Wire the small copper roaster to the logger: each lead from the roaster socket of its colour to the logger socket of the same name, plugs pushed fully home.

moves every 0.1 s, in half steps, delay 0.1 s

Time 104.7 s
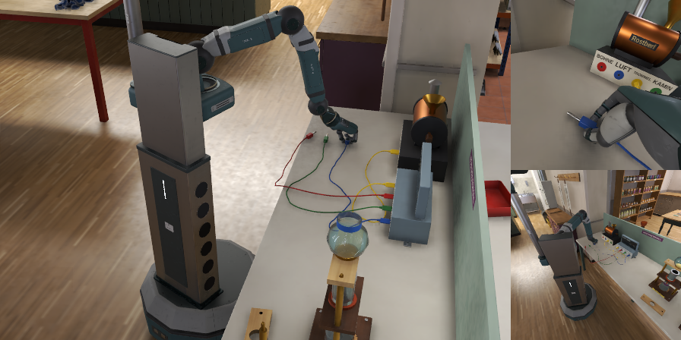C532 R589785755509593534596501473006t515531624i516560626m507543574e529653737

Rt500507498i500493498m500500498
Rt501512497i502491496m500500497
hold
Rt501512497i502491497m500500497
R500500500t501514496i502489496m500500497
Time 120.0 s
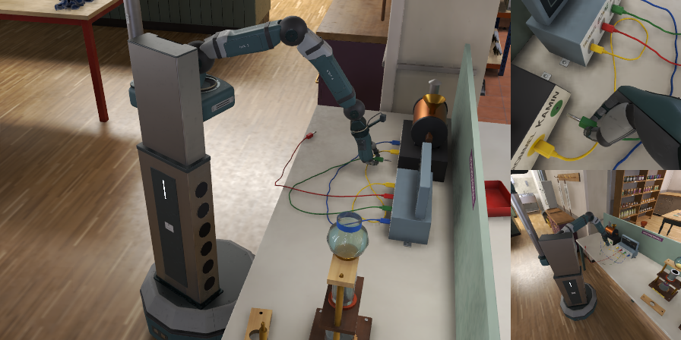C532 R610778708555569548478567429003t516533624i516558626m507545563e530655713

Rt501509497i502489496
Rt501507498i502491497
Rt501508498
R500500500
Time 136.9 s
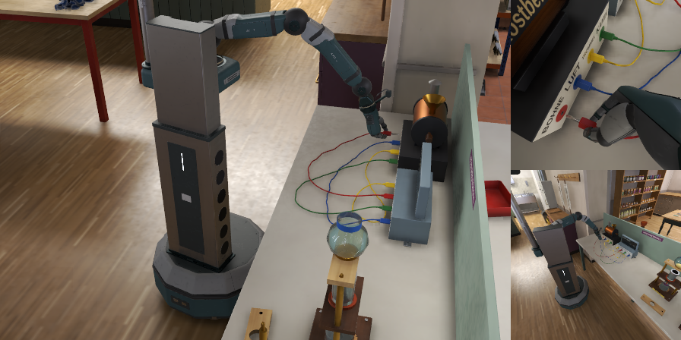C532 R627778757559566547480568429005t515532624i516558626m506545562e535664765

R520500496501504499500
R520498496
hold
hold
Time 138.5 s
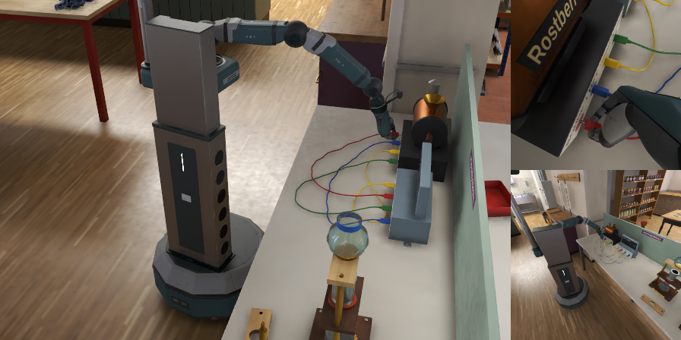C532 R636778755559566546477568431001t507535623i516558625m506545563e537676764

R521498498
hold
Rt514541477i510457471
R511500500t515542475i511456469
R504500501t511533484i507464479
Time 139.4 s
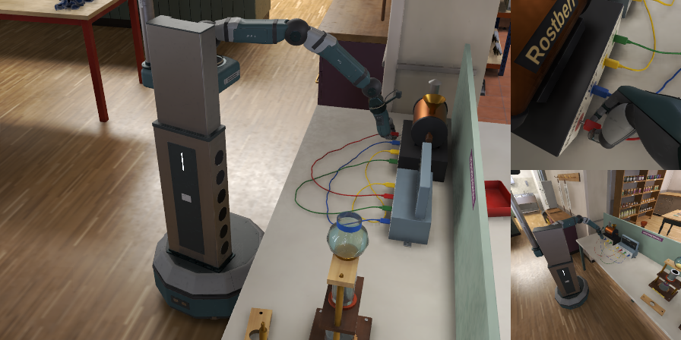C532 R636778755560565546479568430005t507533623i516560626m506545563e536674764

R478502509500498500500t504496501i499505500m500498503
R471500511500496500500t509499501i500496500m500499511
R474500511t509500501i501495500m500499511
R479500508500498500500i501494500
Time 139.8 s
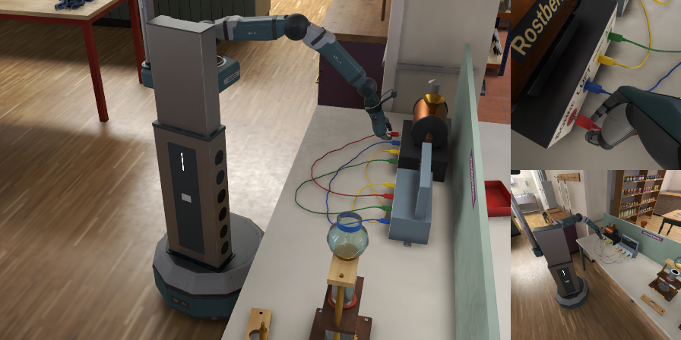C532 R631778757560565547480568430008t512529624i515562626m506543569e536669764

R487500505i501494500
Rt500499500i500494500
Ri501494500
Rt500507498i501490496m500500499
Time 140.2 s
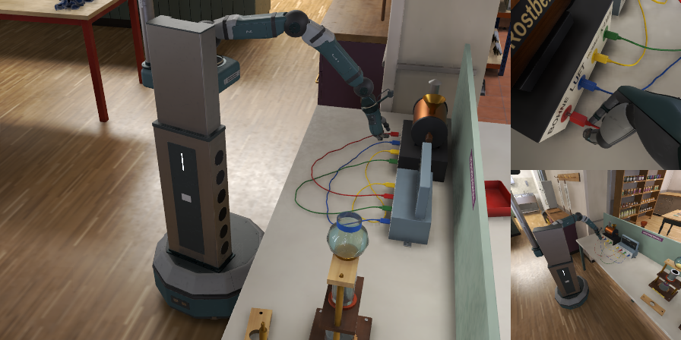C532 R629778758559565547480568429005t515530624i516556626m506544574e536666765

Rt502526490i505474486m500500497
R503498500t505543479i509460472
R511496500t506542475i510459468m500500497
R521494498t506541476i510459469m500500497
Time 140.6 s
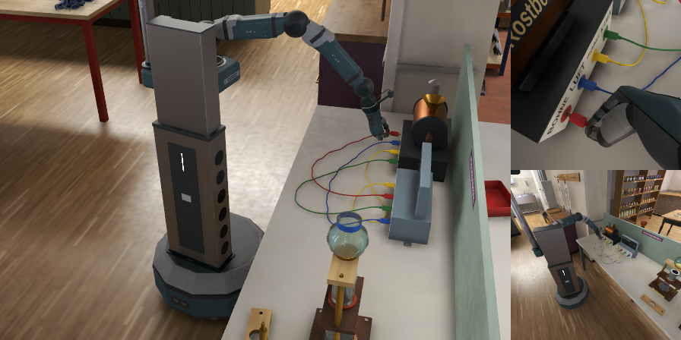C532 R629778758559566547480568429000t515537622i517551624m506544572e536666765

R531494496m500500497
R541492494t508539476i510457468m500500497
R545492493500498497500t509539476i511455467m500500497
R541492494m500500497
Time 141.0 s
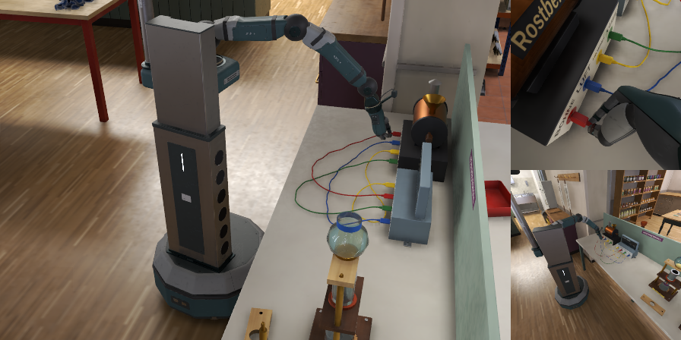C532 R632778757558566547480568430000t511541621i516554626m506544568e536670765

R534492493t512536478i512452466m500500497
hold
R531492493500500494500t513534479i512450465m500500497
hold
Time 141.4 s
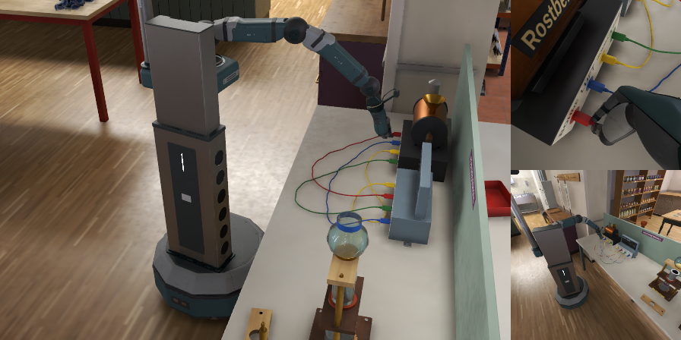C532 R633778757557567547479568429000t508545619i516556626m506544565e536673765

Rt513532481i512451466m500501498
R520496494t512526486i510455473m500501498
R510498495t511520491i508461479
R500498497t509514495i506468485m500501499
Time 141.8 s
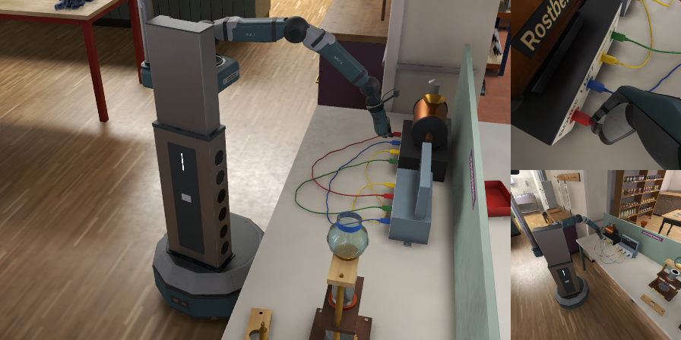C532 R633778757558567547479568429000t508545620i516556627m506545563e536672765

R490498499t509511497i505473489
R490498499t508509498i504476490
Rt508508498i504478491
R494498503t507508498i503480492
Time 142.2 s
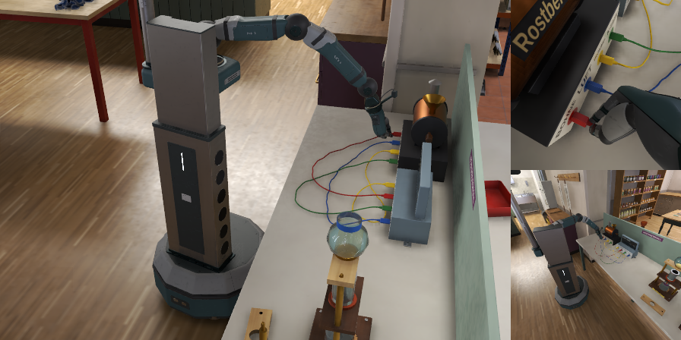C532 R632778757559566547480568429000t510542622i517554626m506546562e536669765

Rt507508498i503481493
Rt507507498m500500501
Ri503482493
Rt506507498
Rt506506499i503485495m500499501
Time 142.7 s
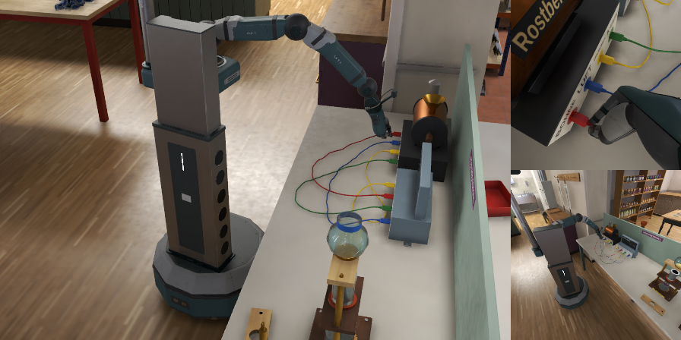C532 R632778757559566547481568429000t510540622i516553626m506546562e536669765

R497494500t505499500i500497498m500498504
R501492499t503490501i497510500m500499506
Rt502487501i497518500m500498508
R494492495t502487501i497519499m500499508
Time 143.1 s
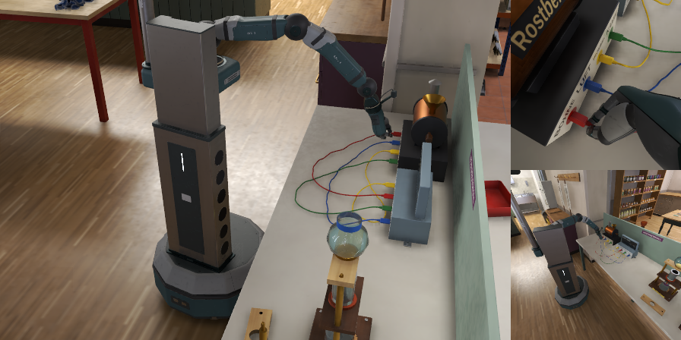C532 R632778757559566547481568429000t513536623i517555627m506544566e536669765

R484490491499500499500t501493501i499511498m500500506
R474478490497496497500i499502499m500500502
R459462489494490495500m500501501
R453448495491484492500
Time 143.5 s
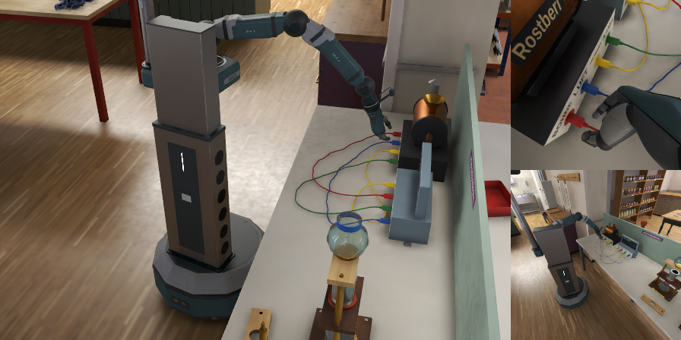C532 R629776756559566547482567428017t515525625i515570625m506543574e535664764

R456444509487476491500
R467446521485470489500t500498500i500501500
R474450531483468489500
R477458533483468489500t500496500i500503500
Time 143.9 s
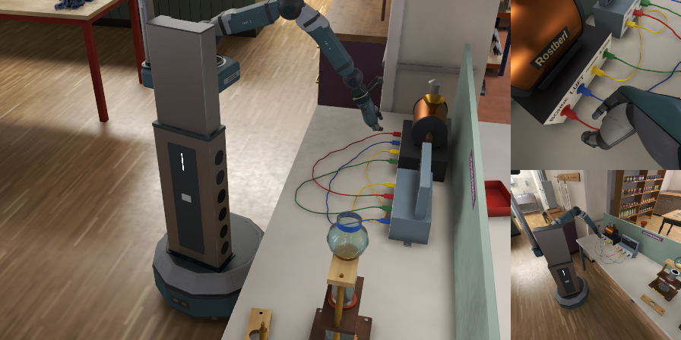C532 R620764757556566550499561421017t515525625i515570625m506544574e530648764

R477468533483468489500i500503500
R479476535481468488500t500495500i500505500
R479484535481468488500
R479490535480470489500t500495500i500505500
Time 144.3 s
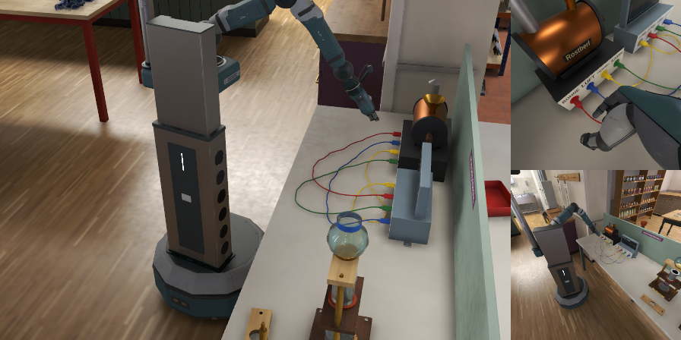C532 R615757763549568554523550416023t515521625i515573625m506544574e526639767

R479496535480470489500i500503500
R480500533480472489500t500495500i500504500
R481502529483474489500t500497500
R485502525486480492500t500495500i500505500
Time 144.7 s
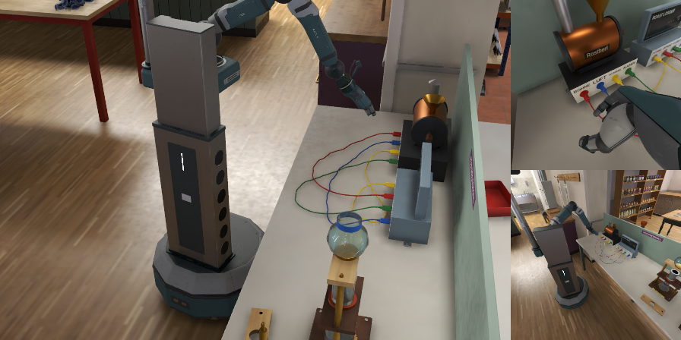C532 R610756770543572554545535418030t515516625i515578625m506544574e525636769

R488502519491486495500
R493502513494492497500
hold
hold
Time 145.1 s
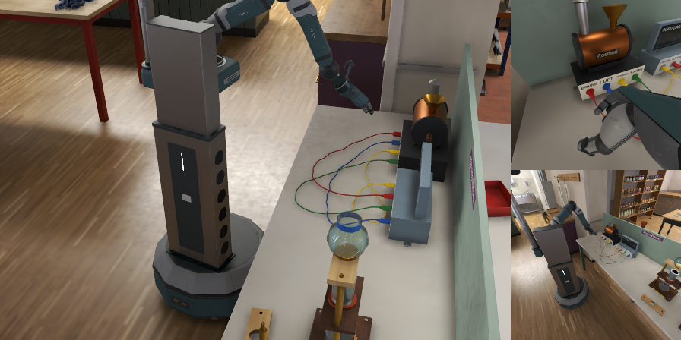C532 R608757774540575553555526421037t515511625i515582625m506544574e525635771

R500500500500500500500
hold
hold
hold
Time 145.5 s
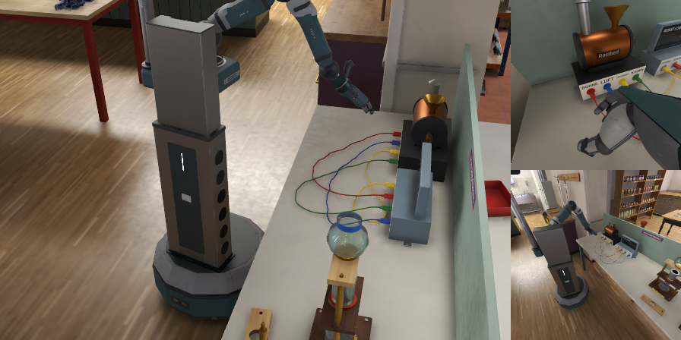C532 R608757774540575553556526421037t515511625i515583625m506544574e525635771

hold
hold
hold
hold
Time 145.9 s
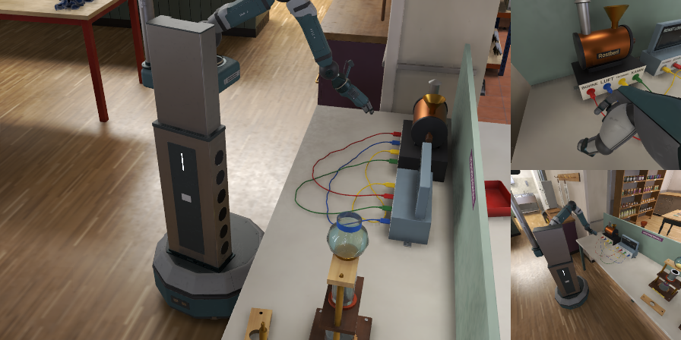C532 R608757774540575553556526421037t515511625i515583625m506544574e525635771

done
